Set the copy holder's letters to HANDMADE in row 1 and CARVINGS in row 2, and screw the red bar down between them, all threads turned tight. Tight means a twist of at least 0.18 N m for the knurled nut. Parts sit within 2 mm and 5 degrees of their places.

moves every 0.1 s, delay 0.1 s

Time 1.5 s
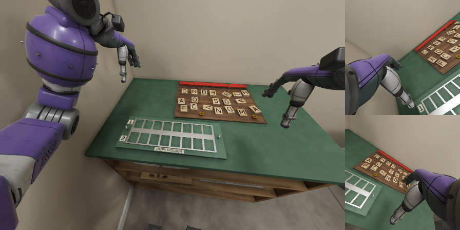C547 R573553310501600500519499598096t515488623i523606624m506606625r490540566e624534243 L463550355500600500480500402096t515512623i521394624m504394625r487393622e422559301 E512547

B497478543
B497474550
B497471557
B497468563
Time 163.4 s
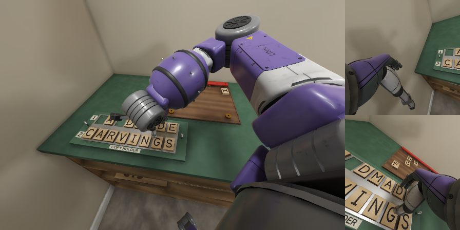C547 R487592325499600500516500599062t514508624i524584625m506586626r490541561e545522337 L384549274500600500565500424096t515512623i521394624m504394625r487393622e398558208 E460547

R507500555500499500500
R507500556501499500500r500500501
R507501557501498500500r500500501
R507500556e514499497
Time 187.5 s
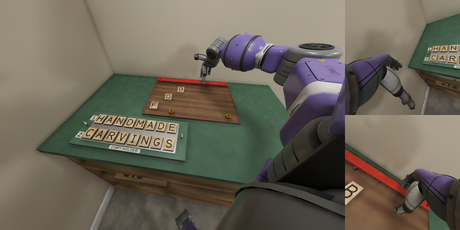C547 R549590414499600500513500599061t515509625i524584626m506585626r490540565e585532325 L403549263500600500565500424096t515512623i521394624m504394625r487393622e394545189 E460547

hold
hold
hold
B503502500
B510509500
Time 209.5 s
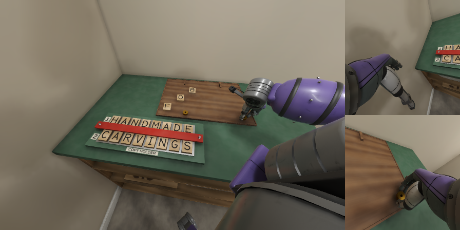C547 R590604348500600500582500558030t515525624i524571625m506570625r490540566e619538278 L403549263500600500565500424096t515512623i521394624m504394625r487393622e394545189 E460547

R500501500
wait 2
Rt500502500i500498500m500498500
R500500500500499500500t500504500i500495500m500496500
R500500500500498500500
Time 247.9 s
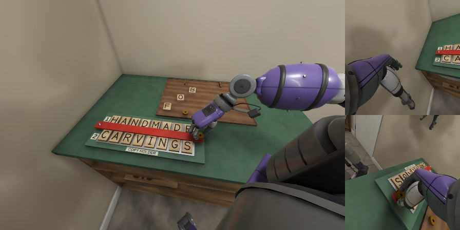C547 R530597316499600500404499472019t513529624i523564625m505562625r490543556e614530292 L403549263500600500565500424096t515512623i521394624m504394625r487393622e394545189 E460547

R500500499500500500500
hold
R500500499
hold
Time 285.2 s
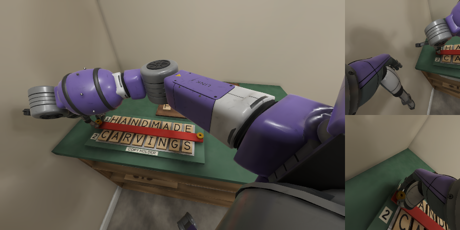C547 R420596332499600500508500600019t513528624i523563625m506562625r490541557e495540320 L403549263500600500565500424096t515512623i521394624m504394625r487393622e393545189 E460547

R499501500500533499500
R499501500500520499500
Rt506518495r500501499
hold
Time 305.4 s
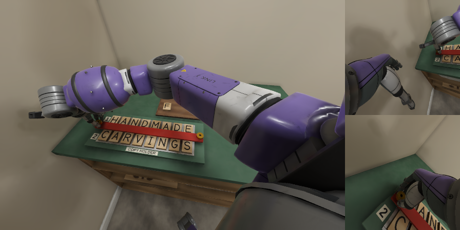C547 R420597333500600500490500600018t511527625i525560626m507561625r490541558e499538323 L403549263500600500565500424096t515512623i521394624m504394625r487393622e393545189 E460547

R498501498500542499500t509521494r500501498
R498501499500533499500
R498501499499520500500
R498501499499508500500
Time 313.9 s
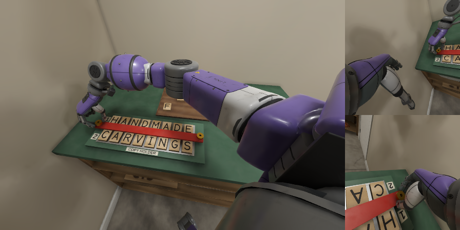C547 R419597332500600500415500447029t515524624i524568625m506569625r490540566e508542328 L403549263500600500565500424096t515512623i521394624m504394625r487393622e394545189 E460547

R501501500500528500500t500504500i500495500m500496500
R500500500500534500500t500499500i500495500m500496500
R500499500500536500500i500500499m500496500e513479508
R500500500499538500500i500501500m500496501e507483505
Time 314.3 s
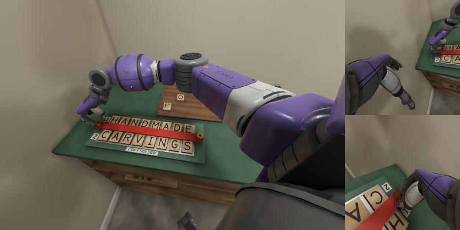C547 R420597332500600501400500491023t514525624i524563626m506563625r490540566e516537332 L403549263500600500565500424096t515512623i521394624m504394625r487393622e394545189 E460547

R500500499499538500500m500496500e504502501
R500501500500540500500t501503500i499500500m500499500
R500501501500544499500t501510498i499496499m500496498r500500499
R500500500500547499500t502516496i499493498m500494497r500500497
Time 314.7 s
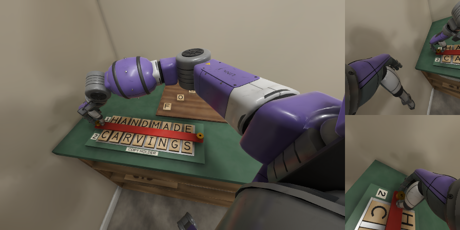C547 R420597332500600500408500540023t514525624i523564625m506562626r490540566e517537332 L403549263500600500565500424096t515512623i521394624m504394625r487393622e394545189 E460547

R499500499500549500500t502517495i499492497m500493496
R499500499500549500500t504517496i499492498m500492497r500500497
R499499499500551499500r500500497
R499499499500550499500e458503474
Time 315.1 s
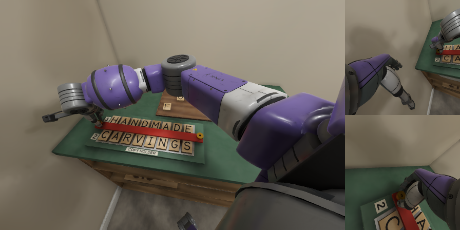C547 R420597333499600499456500590019t512528624i523562625m506560625r490540562e507540328 L403549263500600500565500424096t515512623i521394624m504394625r487393622e393545189 E460547

R498500499500550499500t506518495r500500497e457499470
R498500499500548499500
R498500499500542499500r500501497
R498500499500534499500
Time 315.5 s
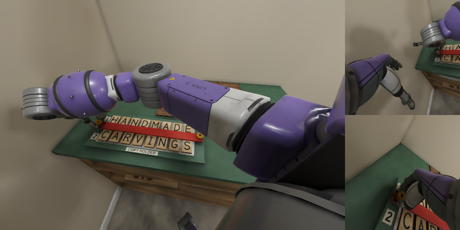C547 R420597333499600500530500595019t511528624i523562625m506561625r490541558e487541313 L403549263500600500565500424096t515512623i521394624m504394625r487393622e393545189 E460547

R498500499500520499500
Rt508518495r500501499
hold
hold
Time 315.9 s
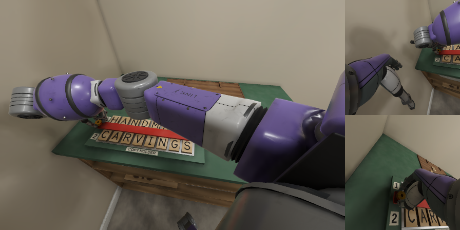C547 R420597333500600501546499589019t512528624i523562625m507561625r490542557e483541308 L403549263500600500565500424096t515512623i521394624m504394625r487393622e393545189 E460547

R499500500500500500500t509517495r500501499
hold
hold
hold
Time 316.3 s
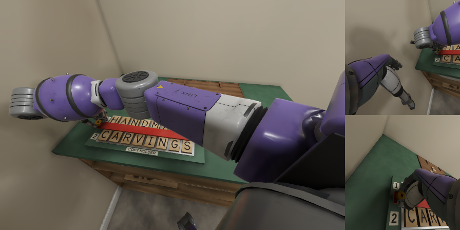C547 R420597333500600502546499589019t513528624i523562625m506561625r490543556e483541308 L403549263500600500565500424096t515512623i521394624m504394625r487393622e393545189 E460547

R498500500499499500500t505511497i499495498m499495497
R498500500498495500500t501503500i500499500m500499500
R498500500498484500500t500499500i500501500m500501500
R498500500499472500500t500498500i500501500m501501500
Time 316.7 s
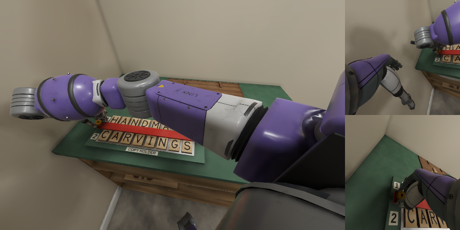C547 R420597333500600501536499593021t513527624i523564626m506562626r490543556e486541311 L403549263500600500565500424096t515512623i521394624m504394625r487393622e394545189 E460547

R499500500499462500500t500498500i500502500m500502500
R499500500499454500500t500498500i500502500e536494532
R500500500499451500500t500497500i500504500m500503499
R501501500499452500500
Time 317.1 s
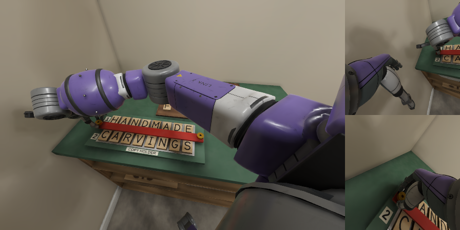C547 R419597332500600501484499599026t513524624i523566625m506564626r490543556e496540320 L403549263500600500565500424096t515512623i521394624m504394625r487393622e394545189 E460547

R501500500499451500500m500502500e538495522
R501500500499452500500t501501500m500503500r500498504
R500500500499451501500t502502500m500502500r500497506e530495514
R500501500499451501500r500497507
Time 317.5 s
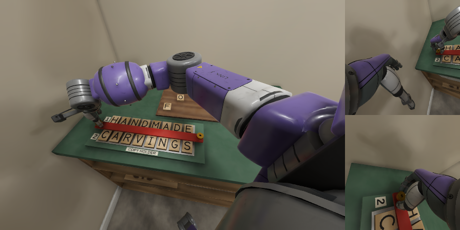C547 R420597332501600500423500564030t513523624i523568625m506568625r490542558e511538330 L403549263500600500565500424096t515512623i521394624m504394625r487393622e394545189 E460547

R500499501499455501500r500499506e514494506
R500499502499459501500
R500499502499461501500
R500500501499461500500
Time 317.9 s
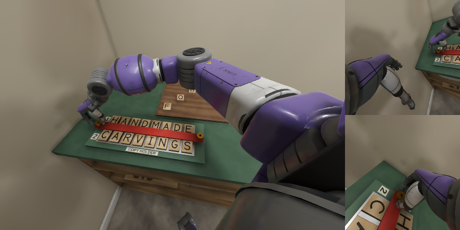C547 R420597332500600500400500505029t514524624i523568625m506569625r490540565e517537333 L403549263500600500565500424096t515512623i521394624m504394625r487393622e394545189 E460547

R499499500500461501500r500500501
R499500500500464501500
R500501500500470500500
R500500499500482500500
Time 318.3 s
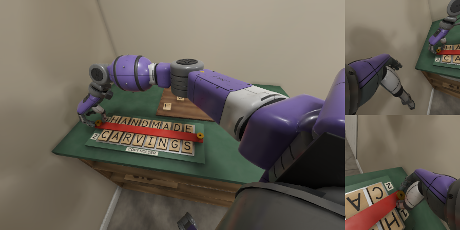C547 R420597332500600500411500454029t514524624i523568625m506569625r490540566e512542330 L403549263500600500565500424096t515512623i521394624m504394625r487393622e394545189 E460547

hold
hold
hold
R500500500500502500500t501503500i500497500m500497500
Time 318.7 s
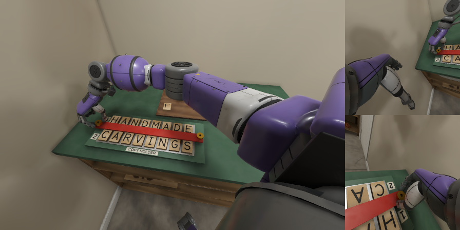C547 R420597332500600500416500445029t514524624i523568625m506569625r490540566e508543328 L403549263500600500565500424096t515512623i521394624m504394625r487393622e394545189 E460547

R500500500500506500500t501505500i500495500m500495500
R500500501500516500500m500495500e514494508
R500500501501527500500t500499500i500495500m500495500
R500500500500534500500i501500500m500495500
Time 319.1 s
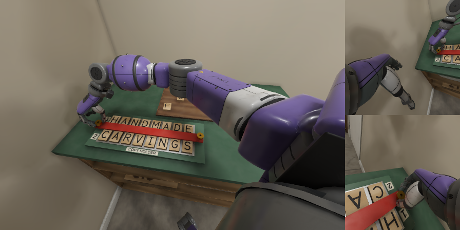C547 R420597333500600500408500460023t515527625i523565626m506564625r490540566e511542329 L403549263500600500565500424096t515512623i521394624m504394625r487393622e394545189 E460547

R500500499500537500500m500495500
R500501500500537500500t501504499i500497499m500499499
R501501500499538500500t501512498i499493499m500497498r500501498
R501500500499540500500t502518496i498491498m499493497r500500497
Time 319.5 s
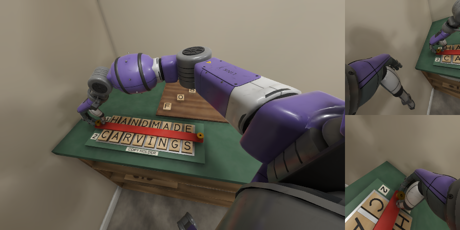C547 R420597332500600500401500511022t515526624i524563625m507562626r490540566e517536333 L403549263500600500565500424096t515512623i521394624m504394625r487393622e394545189 E460547

R500500500500543499500t502518495i498490497m499491496r500500497
R499500500500548499500r500500497
R499500500500550500500r500500497
R499500500500549500500t503516495m500493497r500500497
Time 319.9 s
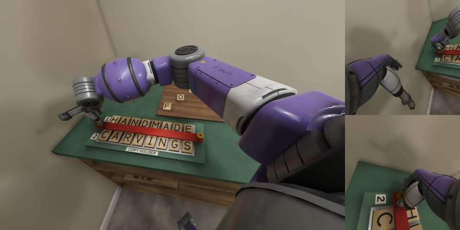C547 R420597332500600499433500575019t513528624i524562626m506561625r490540561e510536330 L403549263500600500565500424096t515512623i521394624m504394625r487393622e394545189 E460547

R500500500501550500500r500500497
R500500500500549499500e461504475
R499500500500549499500t504517495r500501497
R499500499500549499500
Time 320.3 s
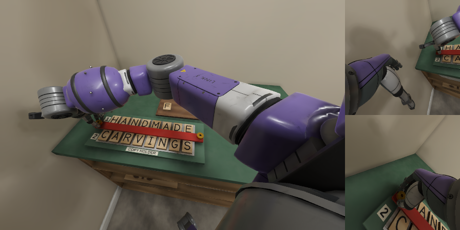C547 R420597333500600500490500600019t513527624i524562625m506561625r490540559e499538323 L403549263500600500565500424096t515512623i521394624m504394625r487393622e394545189 E460547

R499500499500543499500
R499500499500533499500t506517495r500501499
R499500499500520500500
hold
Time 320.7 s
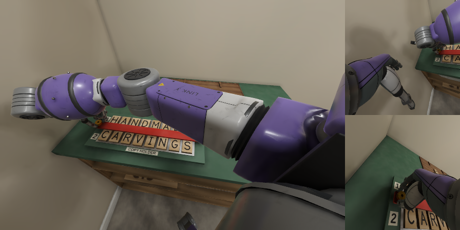C547 R420597333500600501544499590019t513528624i524562625m506561625r490542556e484540310 L403549263500600500565500424096t515512623i521394624m504394625r487393622e394545189 E460547

hold
R500500500500500500500
hold
hold
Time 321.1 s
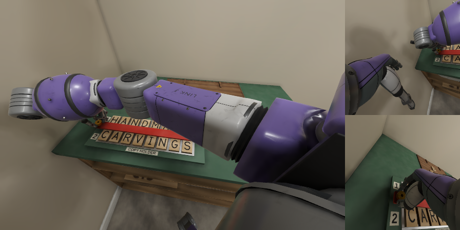C547 R420597332500600502547498588019t514528624i524562625m506561625r490542556e483541308 L403549263500600500565500424096t515512623i521394624m504394625r487393622e394545189 E460547

hold
R500500500500500500500
hold
hold
hold
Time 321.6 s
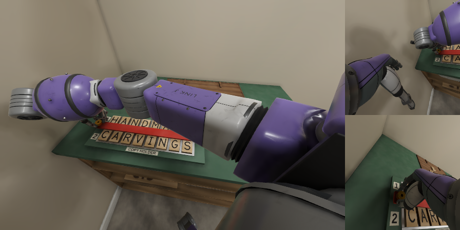C547 R420597332500600502547498588019t514528624i524562625m506561625r490542556e483541308 L403549263500600500565500424096t515512623i521394624m504394625r487393622e394545189 E460547

hold
R499500500499498500500t502508498i499495498m500496498r500501500
R499500500498494500500t499500500i500499500m500500501r500500499
R499500500498484500500t500499500i500501500m500501500r500499500
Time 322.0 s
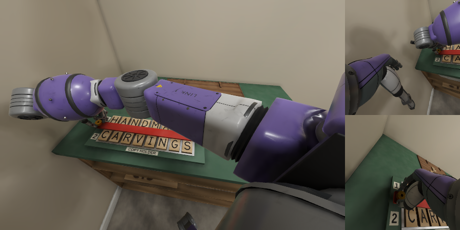C547 R420597332500600501545499589020t514527624i524563625m506562625r490543556e483541308 L403549263500600500565500424096t515512623i521394624m504394625r487393622e394545189 E460547

R498500500499472500500t500499500i500502500m500502500r500499500
R499500500500459501500t500498500i500502500m500502500
R499500500500452501500t500497500i500503500m500502500e539493534
R501500501500449500500m500502499
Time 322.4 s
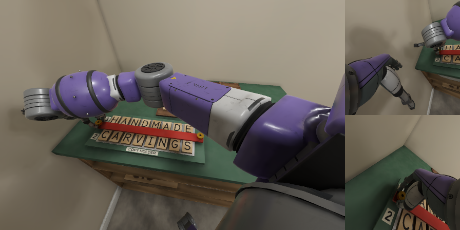C547 R420597332500600500500500600025t514525624i524565626m506565626r490542556e492540317 L403549263500600500565500424096t515512623i521394624m504394625r487393622e394545189 E460547

R501500501499448500500
R500500500499448501500t501500500i500503500m500503500r500499504e539496522
R500500500499448501500t501501500r500499505
R500499501499451501500r500499506e529494513
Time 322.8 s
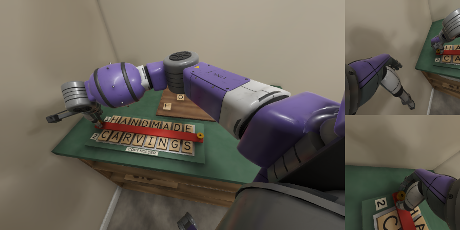C547 R420597332500600500425500566030t514524624i524569626m506568625r490541559e512538330 L403549263500600500565500424096t515512623i521394624m504394625r487393622e394545189 E460547

R500500501499454501500m501501500r500500506e518492508
R499499501500457501500i499500500
R499499502500461501500r500500503
R500500502499462501500
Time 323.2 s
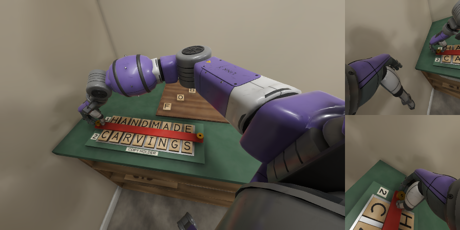C547 R420597332500600501401500516030t514524624i524569626m506569625r490540565e517536333 L403549263500600500565500424096t515512623i521394624m504394625r487393622e394545189 E460547

R499500501499461501500
R499500500500459500500
R500500499501460500500
R500500499500464501500
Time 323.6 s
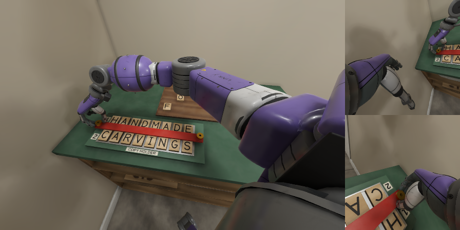C547 R420597333500600500411500454030t514524624i523569626m507569625r490540566e510542329 L403549263500600500565500424096t515512623i521394624m504394625r487393622e394545189 E460547

R500501499500473501500
R500500500500485500500
hold
hold
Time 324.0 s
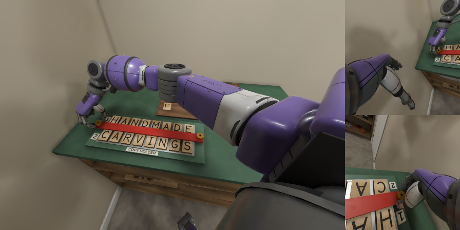C547 R420597333500600499426500433030t514524624i523569626m507569625r490540566e503543325 L403549263500600500565500424096t515512623i521394624m504394625r487393622e394545189 E460547

R500500500
Rt501503500i500495500m500496500
R500500500500502500500t501504500i500494500m500495500
R500500500500506500500i500494499m500495500
R500500500501516500500t500498500i500496500m500495500
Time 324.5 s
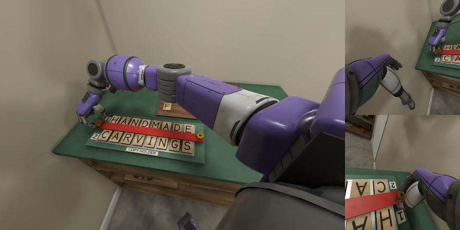C547 R420597333500600500425500434025t515526624i523565626m507566625r490540566e503543325 L403549263500600500565500424096t515512623i521394624m504394625r487393622e394545189 E460547

R500500501501525500500i500499500m500495500
R501500501500531500500t500503500i500499500m500499500e527493515
R501500501500535500500t501514497i499493498m499495497r500500499
R501500501500537500500t502524493i498488496m499491495r500500497
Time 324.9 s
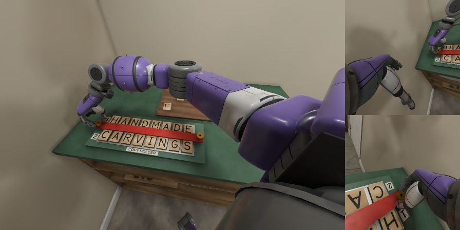C547 R420597332500600500408500460023t515525624i524564626m507562626r490540566e512542330 L403549263500600500565500424096t515512623i521394624m504394625r487393622e394545189 E460547

R500499500500537500500t503526491i498485495m499488494
R499500500499536500500t504525491r500500497
R499500499499537500500t505526491i497484494m500488495r500500497
R500500499500537500500
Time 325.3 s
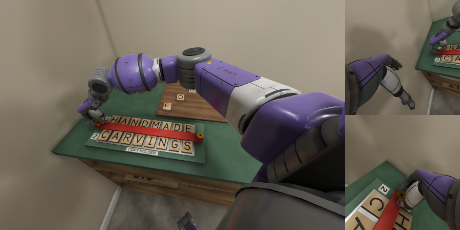C547 R420597333501600500401501512017t513529624i524562625m506560624r490540563e517536333 L403549263500600500565500424096t515512623i521394624m504394625r487393622e394545189 E460547

R499500500500536500500i497485495r500500497
R499500500500537500500e483498493
R499500499500536500500t507528490i498486495m499490496r500501497
R499500499500537499500
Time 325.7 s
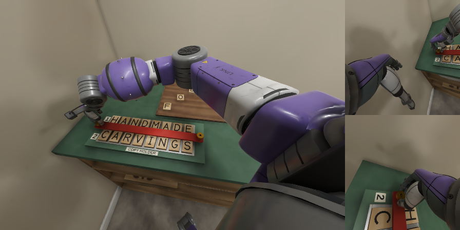C547 R420597333500600500420500560017t512529624i524562625m506560624r490540559e513535331 L403549263500600500565500424096t515512623i521394624m504394625r487393622e394545189 E460547

R499500499500537499500
R498500499500537499500r500501499e471502484
R498500499500537500500
R498500499500537499500
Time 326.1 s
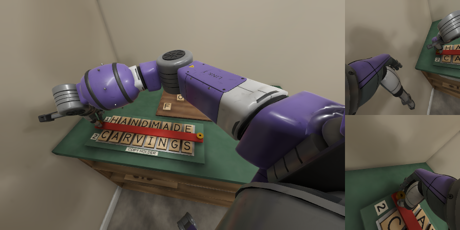C547 R420597333500600500468500595017t512528624i524561625m506560625r490542557e500537324 L403549263500600500565500424096t515512623i521394624m504394625r487393622e393545189 E460547

R498500499500536499500t509528489r500501499
R498500499500536499500
R498500499500536499500e470502471
R498500500500531500500
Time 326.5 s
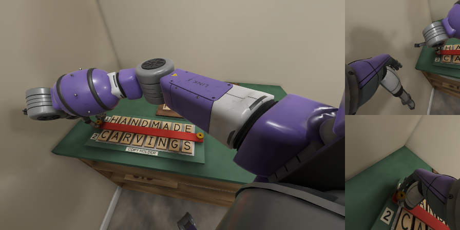C547 R420597332500600500514500599017t512529624i524561625m506560625r490543556e491539317 L403548263500600500565500424096t515512623i521394624m504394625r487393622e393545189 E460547

R498500500500524500500
R498500500500513500500
R498500500t510528490i497486495m500489495
R498500500499501500500
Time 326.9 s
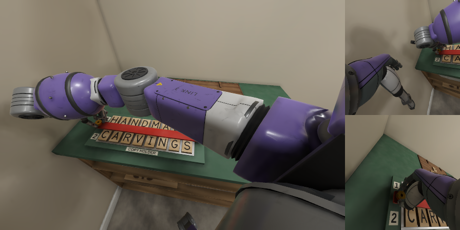C547 R420597333500600501546499589017t512529624i524562625m506560625r490543556e483540309 L403549263500600500565500424096t515512623i521394624m504394625r487393622e393545189 E460547

hold
hold
R499500500500500500500
hold
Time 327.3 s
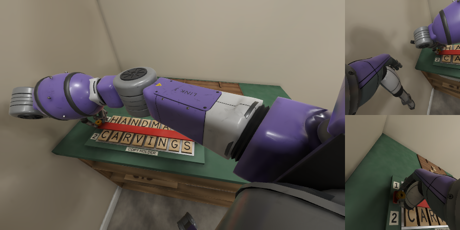C547 R420597332500600501547499588017t513529624i523562626m506560625r490543556e483540309 L403549263500600500565500424096t515512623i521394624m504394625r487393622e393545189 E460547

Rt510528489i498484494
hold
Rt507521493i499488496m500492496
R498500501499498500500t502507498i499496499m500497499
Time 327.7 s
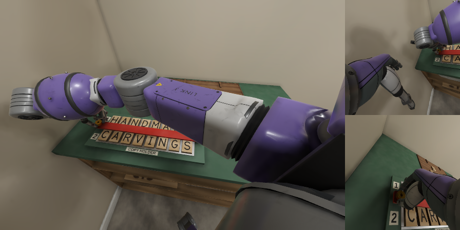C547 R420597332500600501547499589017t514529624i523562626m506560625r490543556e483540309 L403549263500600500565500424096t515512623i521394624m504394625r487393622e393545189 E460547

R497500501499494500500t499500500i500501500m500501500
R497500501499484500500t499499500i499501500m500502500
R498500500499472500500t500499500i500502500m500502500
R499501500499461500500t501499500i500502500m500501500
